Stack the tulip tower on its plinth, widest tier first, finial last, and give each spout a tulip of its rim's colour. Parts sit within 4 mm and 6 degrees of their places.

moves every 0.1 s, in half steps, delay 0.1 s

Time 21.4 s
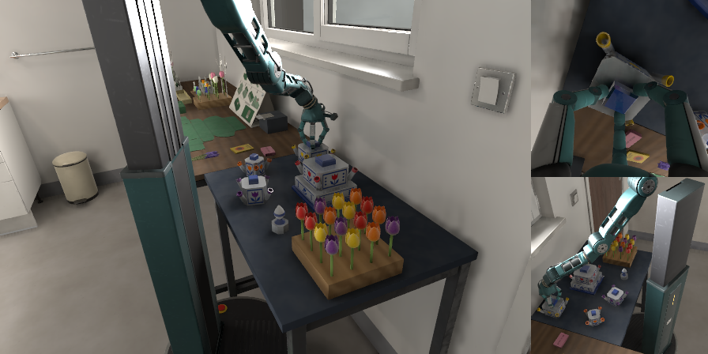C528 R537635571500600500407500464044t500473652i528516652m473516652e494549511

Rt500505498i492495498m508495498
Rt500511495i484491494m516491494
R500500498t500516493i479488491m521488490
R500488498t500515494m519489491
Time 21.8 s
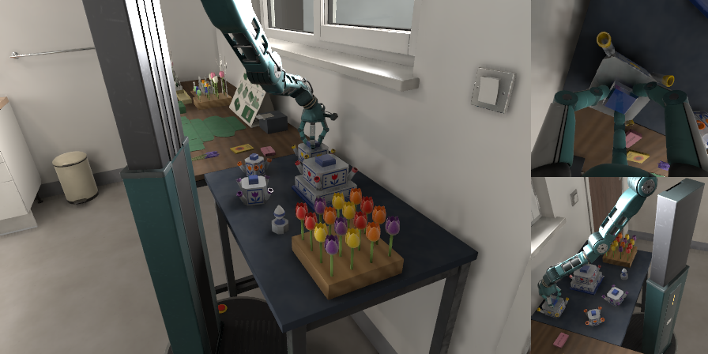C528 R537635571500600500407500464040t500475651i526515652m475515652e494550511

R501472496i481489492
R503448484
R502428462
R503424436498500500500
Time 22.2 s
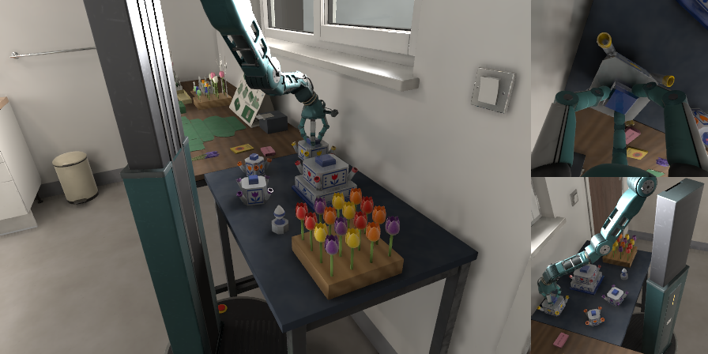C528 R537627569500600500407500464039t500476651i526515652m475514652e491556502

R503426421
R504432416
R506434416498498500500
R506436414
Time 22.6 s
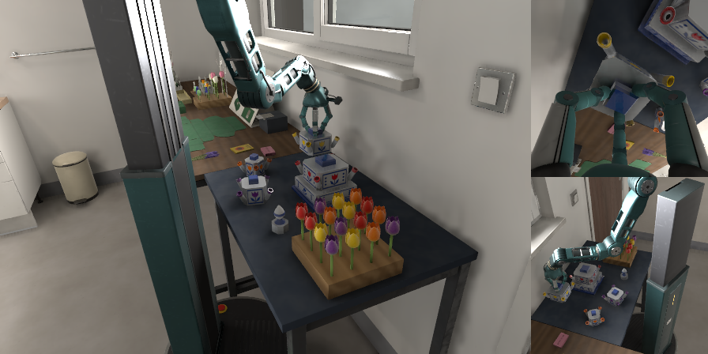C528 R537614554500600499407500464039t500476651i526515652m475514652e488563491

R505438412
R503440409
R503444407
R506456404
